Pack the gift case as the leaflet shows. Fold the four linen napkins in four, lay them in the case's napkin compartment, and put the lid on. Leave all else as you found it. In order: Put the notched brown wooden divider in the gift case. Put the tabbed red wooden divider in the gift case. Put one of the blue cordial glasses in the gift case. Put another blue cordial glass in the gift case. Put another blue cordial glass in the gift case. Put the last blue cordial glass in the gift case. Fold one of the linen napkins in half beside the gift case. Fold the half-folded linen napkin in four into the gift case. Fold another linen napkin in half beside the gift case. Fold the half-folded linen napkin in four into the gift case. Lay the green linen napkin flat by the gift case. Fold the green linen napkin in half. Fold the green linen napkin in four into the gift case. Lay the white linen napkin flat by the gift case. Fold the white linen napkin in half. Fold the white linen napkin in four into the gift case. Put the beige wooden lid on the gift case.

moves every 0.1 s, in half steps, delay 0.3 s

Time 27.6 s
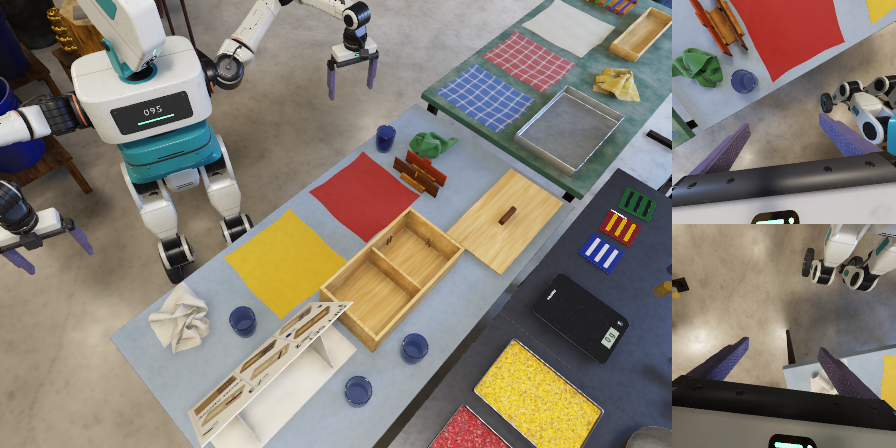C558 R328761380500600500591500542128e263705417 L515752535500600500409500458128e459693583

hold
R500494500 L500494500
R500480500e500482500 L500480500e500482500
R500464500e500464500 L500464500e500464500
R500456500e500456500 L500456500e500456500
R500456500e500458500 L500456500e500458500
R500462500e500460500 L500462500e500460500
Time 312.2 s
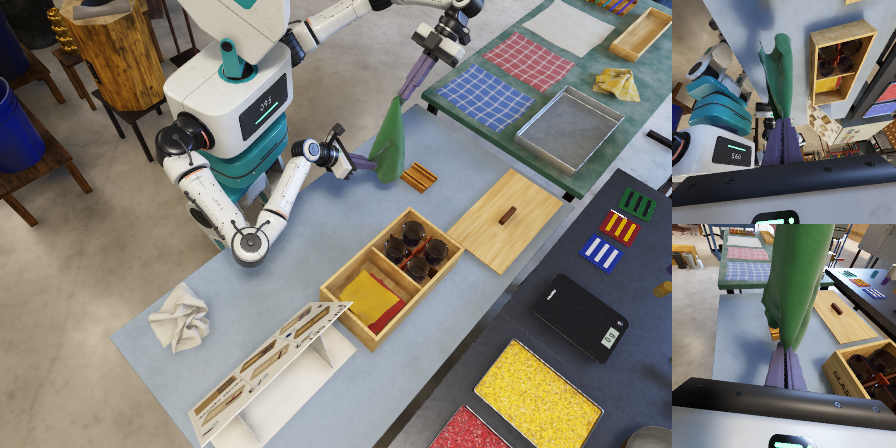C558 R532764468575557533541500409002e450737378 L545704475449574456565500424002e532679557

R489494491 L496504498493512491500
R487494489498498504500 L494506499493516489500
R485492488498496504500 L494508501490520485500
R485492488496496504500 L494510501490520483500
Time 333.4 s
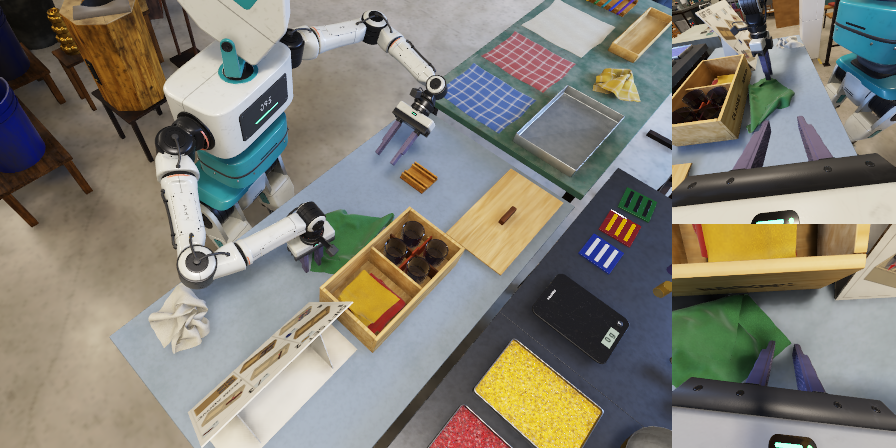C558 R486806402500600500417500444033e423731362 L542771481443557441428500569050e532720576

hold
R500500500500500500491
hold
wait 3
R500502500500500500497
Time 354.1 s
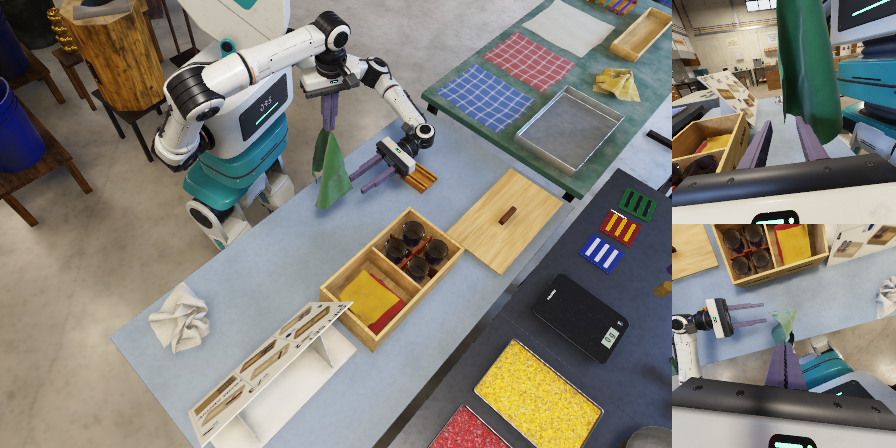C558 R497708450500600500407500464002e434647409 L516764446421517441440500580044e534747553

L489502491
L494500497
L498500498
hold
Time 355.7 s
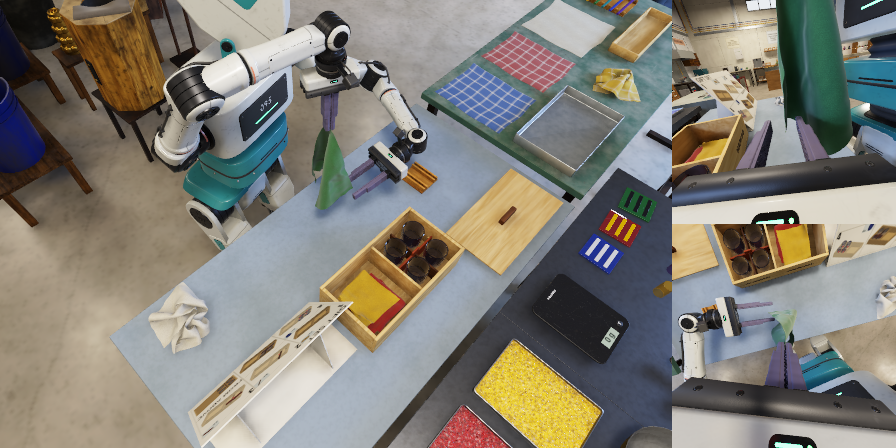C558 R497708450500600500407500464002e434647409 L512764443421517441440500580035e534748551

L500500500500500500491
hold
L500500500500500500492
hold
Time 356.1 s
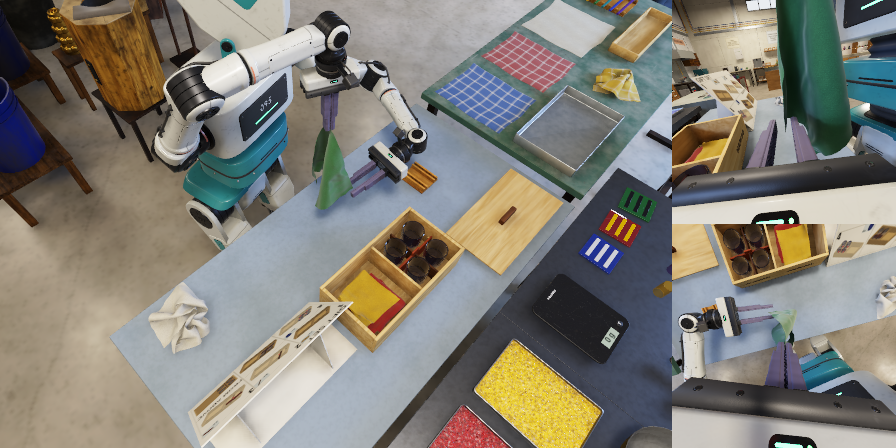C558 R497708450500600500407500464002e434647409 L512764443421517441440500580018e534748551

L500500500500500500497
hold
L500500500500500500497
hold
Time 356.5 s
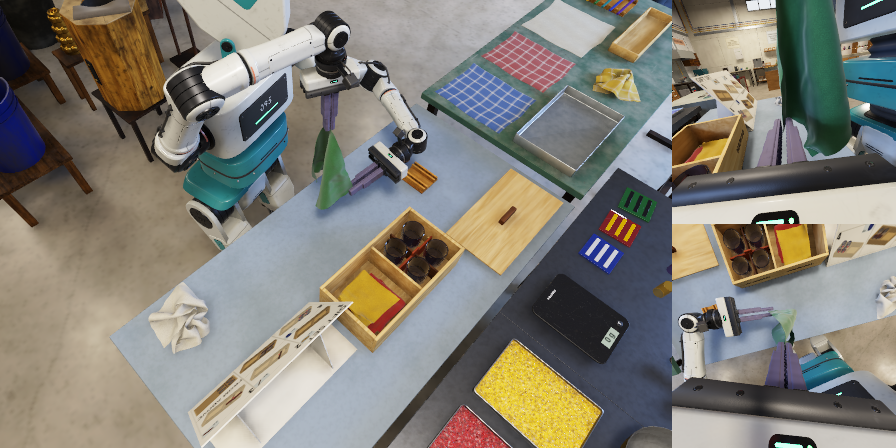C558 R497708450500600500407500464002e434647409 L512764443421517441440500580002e534748551

hold
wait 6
R500500496500496500500 L502498502502500498500
R497502492500492500500 L504494504504500496500
R495504490500486498500 L507492505505500493500
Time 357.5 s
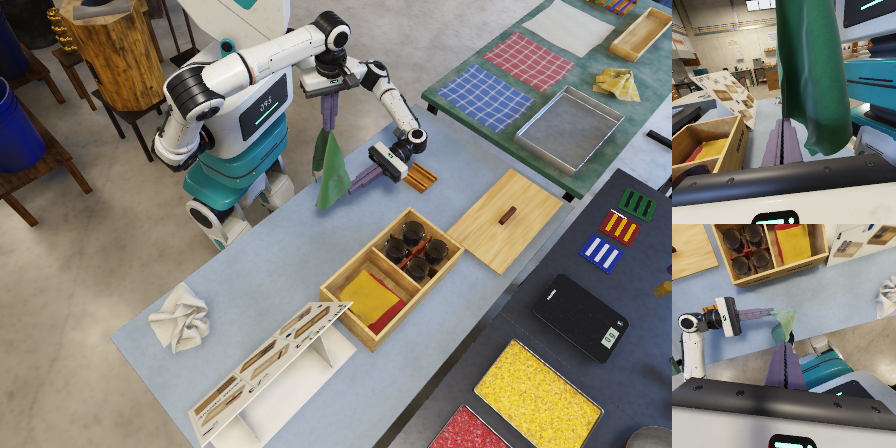C558 R497708450500600500407500464002e434647409 L512764443421517441440500580002e534748551

R495504488498482498500 L507490509507500491500
R494504484498478498500 L509488511507498489500
R494506483498476498500 L511486509509498489500e509470513
R494506483498476496500 L511486509509498489500e511468509
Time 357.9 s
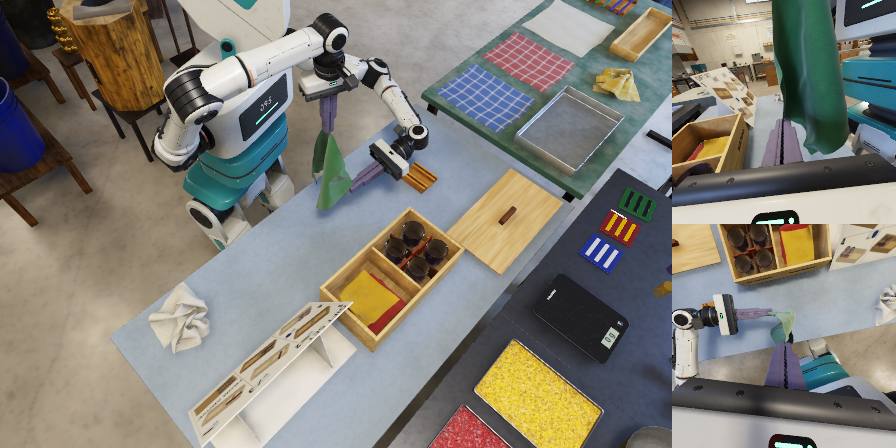C558 R496708448501600499411501455002e433648407 L513763444422523441440500580002e535745552

R492506485498476496500 L509484509509500489500
R492506485498476496500 L509486511509500489500
R494504483498476498500e488502485 L511486511509498489500
R494504483498474498500 L511486511509498489500
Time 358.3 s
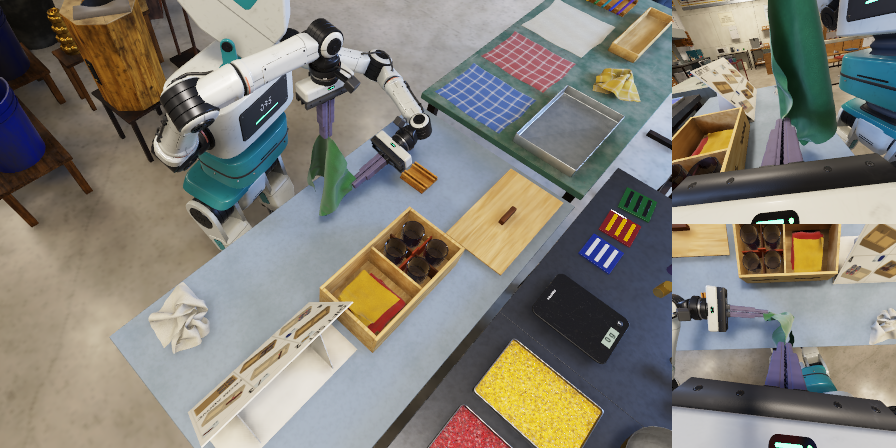C558 R494710444504600498421502439002e431649402 L515760446426534442438500579002e537739555

R492506485498474496500 L511484511509498489500
R492506485498476496500 L511484511509498489500
R494504483498476498500 L511486511509500489500
R494506483496476498500 L511486511509500489500
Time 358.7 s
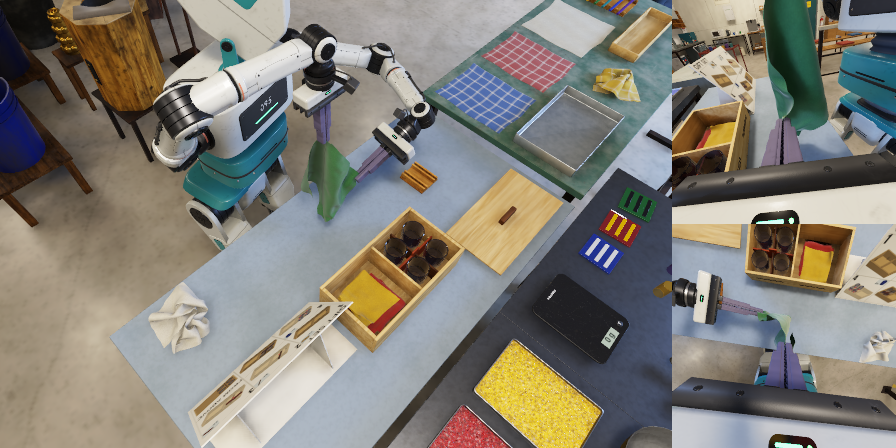C558 R493711441506600497434502425002e428650398 L518756449430544444437499578002e538734556

R492506485496476498500 L511486511509498487500
R492506485498476496500 L511486511509498487500
R492506485498476496500 L511486511509498489500
R492506483498476498500 L509486511509500489500
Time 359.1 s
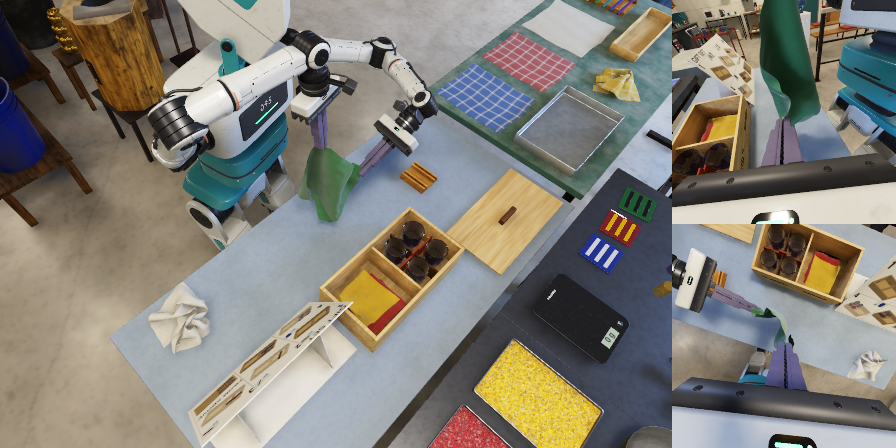C558 R491712437509600496449501414002e427652394 L520753451435554446436500577002e539729557

R494504484498474498500 L511484511509500489500
R494504484498474498500 L511484509509498489500
R492508485498476498500 L509486509509498489500
R494510484500476496500 L507486509511498489500
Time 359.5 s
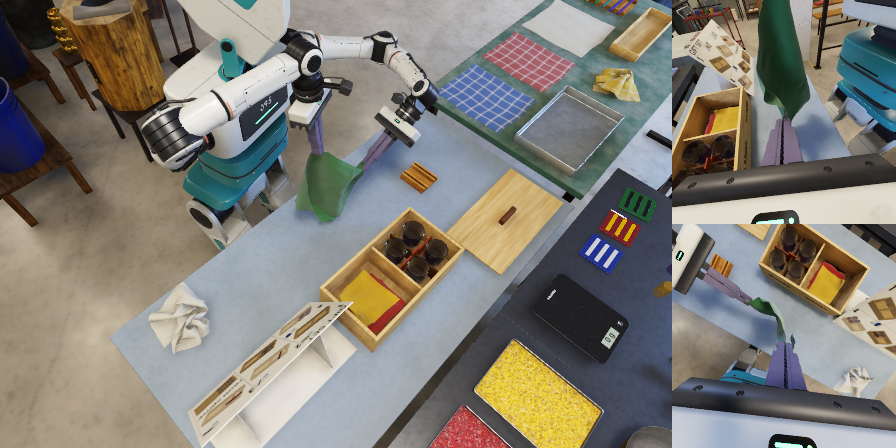C558 R490713434512599497466501406002e424655389 L523750454440563450436500577002e540724557

R497510486500476496500 L507486507511498489500
R497510488502476496500 L507486505509498489500
R497512488502476496500 L507486507509498489500
R499514488501476494500 L505484508509498489500
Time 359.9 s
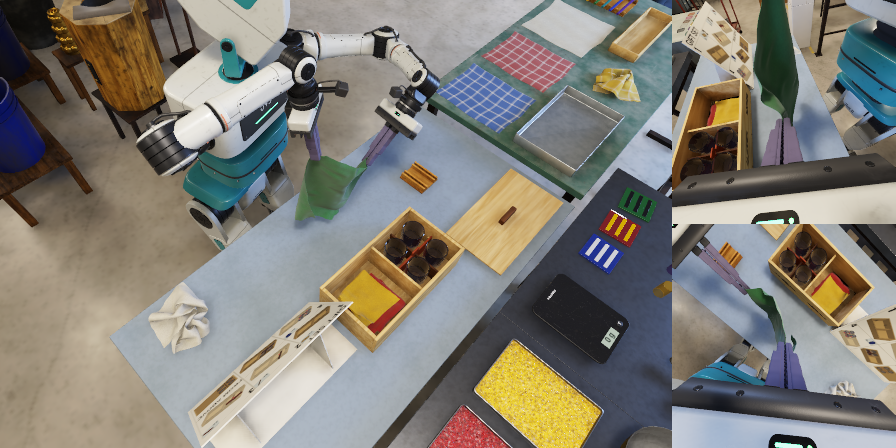C558 R489715430515599498484501401002e422658383 L524747455447571454434500576002e541719556

R499514488501476494500e484518478 L505486506511498489500e503472490
R497514488502476496500e482518480 L502486504511498489500e503472488
R497514488502476496500 L502486504509498489500e503478488
R499514488501476494500 L502486504509498489500e503480486
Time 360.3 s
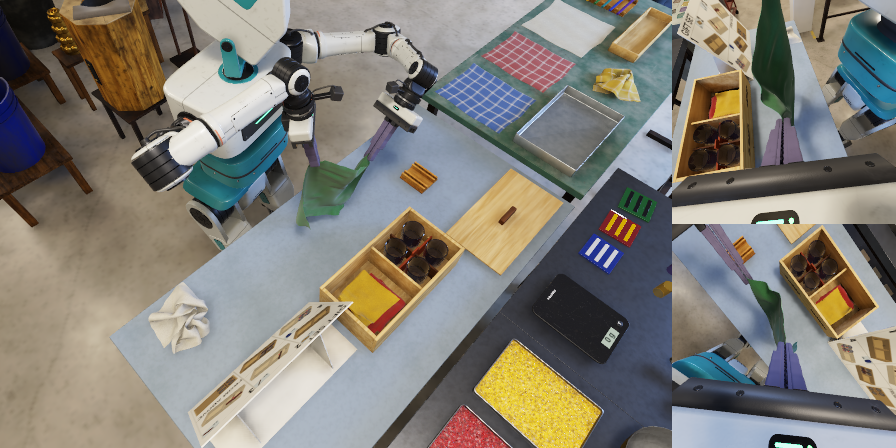C558 R488718428519598503502502400002e419663378 L526744457454578459433500574002e541715554

R499514488501476494500 L505486506511498491500e502476484
R497514488502476496500 L502488504511498491500
R497512488502476496500 L502486504509498489500
R497512488502476496500 L503486506509498489500
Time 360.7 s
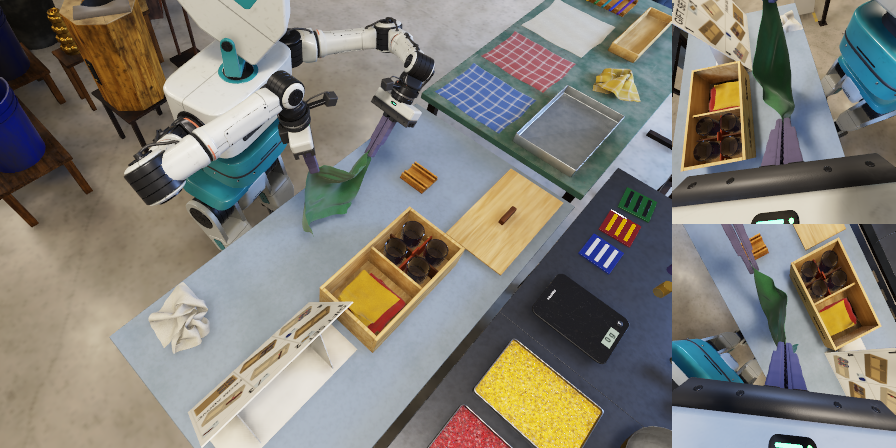C558 R488721425522597507521503402002e416668373 L526740458461585464432499573002e542710551

R497514488502476496500 L503486506511498489500
R497514488501476494500 L504486504511498489500
R497514488501476494500 L504486504509498489500
R497514488502476496500 L503486506509498491500
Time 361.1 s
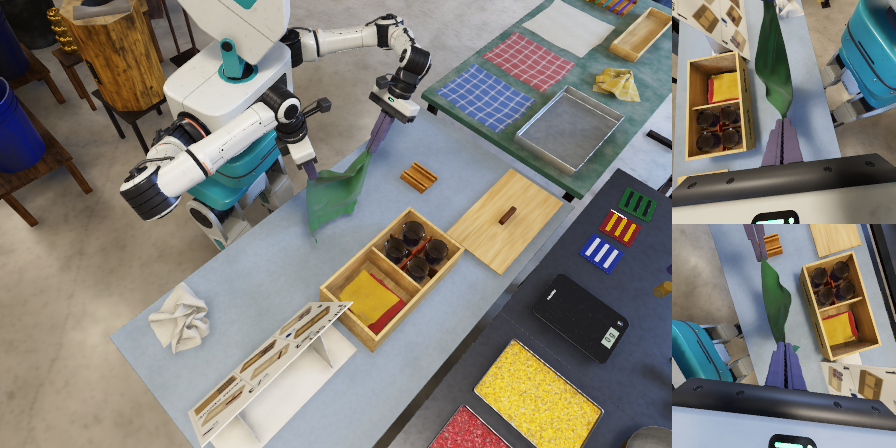C558 R487724423523597513539503408002e413673369 L527737459469590470431500572002e542705548

R497512490502476496500 L503484506509498489500
R497514488502476496500 L503484506511498489500
R497514488501476494500 L502484504511498489500
R497512488502478496500 L502488504509498491500
